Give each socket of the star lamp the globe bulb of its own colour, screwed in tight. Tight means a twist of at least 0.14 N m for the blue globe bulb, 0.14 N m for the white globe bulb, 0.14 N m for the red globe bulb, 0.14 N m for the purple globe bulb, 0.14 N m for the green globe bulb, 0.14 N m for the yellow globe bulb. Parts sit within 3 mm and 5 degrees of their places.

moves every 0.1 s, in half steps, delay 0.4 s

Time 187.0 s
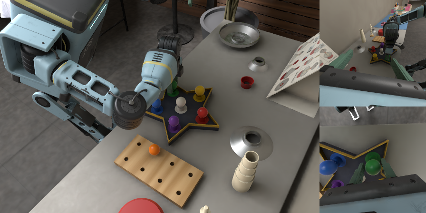C550 R501698443501600500534499594048e467650374 L536631493488535407408531524110e488656574

R501500499500392500500
R500500500500394500500
R500500500500394500500
R500500500500392500500
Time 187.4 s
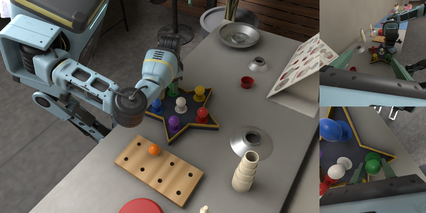C550 R501698443501600500464500593048e468646373 L536631493488535407408531524110e488656574

R500498500500394500500
R500500500500394500500
R500500500500394500500e506478500
R500500500500392500500
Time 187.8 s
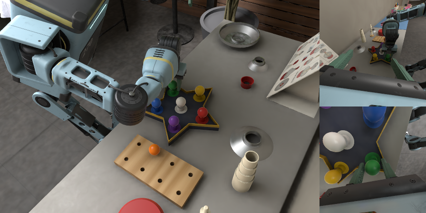C550 R501698443501600500404501528048e469642373 L536631493488535407408531524110e488656574

R501498501500392500500
R500500500500394500500
R500500500500394500500
R500500500500392500500
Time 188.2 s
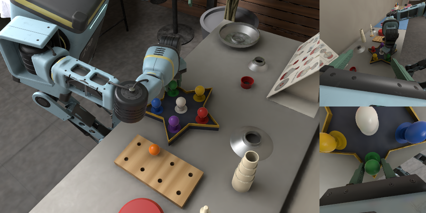C550 R501698443501600500414501449048e470638372 L536631493488535407408531524110e488656574

R500500500500392500500
R500500500499398499500
R500500500499416499500
R500500500500442500484
